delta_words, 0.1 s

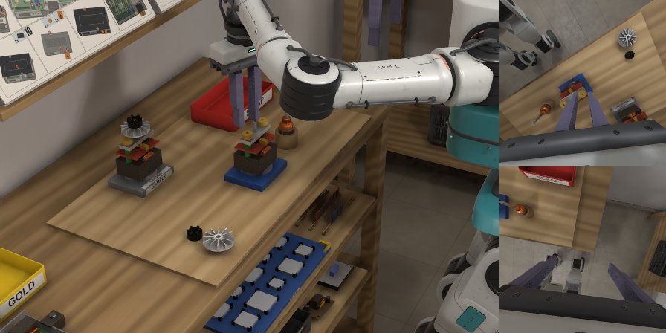R 283 750 1736, 0 100 0, 46 0 89, 128. L -28 795 1427, 0 100 0, -80 0 -60, 26. Base. Camera 955, -1 54 84, 100 3 0

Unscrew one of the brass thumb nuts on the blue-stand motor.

R right 0 L right 1 down 22 away 1 tipaway 0 B500500500
